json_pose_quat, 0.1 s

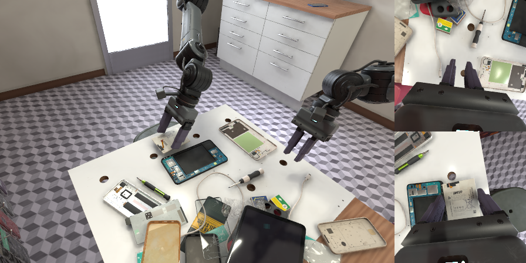R 468 -101 36, 49 -1 -87, -1 -100 0, 78. L 239 192 79, 44 0 -90, 1 -100 0, 24. Camera 723 353 520, -47 -58 -66, -80 60 5
{"right": {"position": [0.468, -0.101, 0.036], "rotation": [0.002, 0.967, -0.007, 0.254], "gripper": 0.078}, "left": {"position": [0.239, 0.192, 0.079], "rotation": [0.001, 0.975, 0.003, 0.224], "gripper": 0.024}}

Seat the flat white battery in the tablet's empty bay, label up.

{"right": {"position": [0.458, -0.064, 0.043], "rotation": [0.005, 0.967, -0.019, 0.254], "gripper": 0.073}, "left": {"position": [0.238, 0.193, 0.079]}}
